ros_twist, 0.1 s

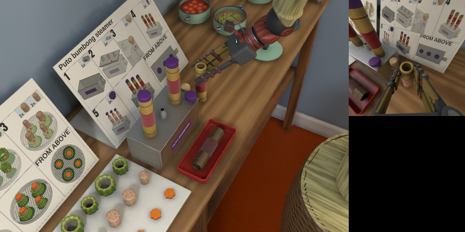R 580 -101 112, 59 48 -64, 63 -77 1, 33. Camera 52 602 964, 44 -47 -77, -78 -63 -6

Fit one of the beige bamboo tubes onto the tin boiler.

twist: {linear: {x: -0.007, y: -0.001, z: 0.024}, angular: {x: 0.00, y: 0.00, z: 0.00}}
gripper: {position: 0.024}
